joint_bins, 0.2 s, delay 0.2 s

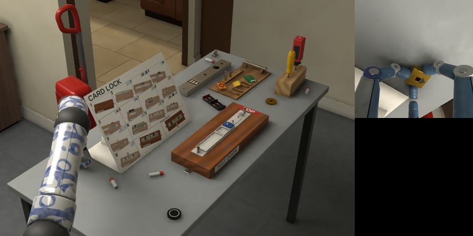R joints -31 66 24 58 -26 61 -46, 517 410 5, 0 0 -100, -17 99 0, 31, tips 0 -16 131, 24 13 132, -24 13 132. Torso joints 580. Base. Camera -383 -694 1151, 67 49 -56, 59 -80 0

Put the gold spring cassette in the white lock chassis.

129 124 129 129 129 131 128 29 128 128 128 128 128 128 129 128 128 128 128 128 128
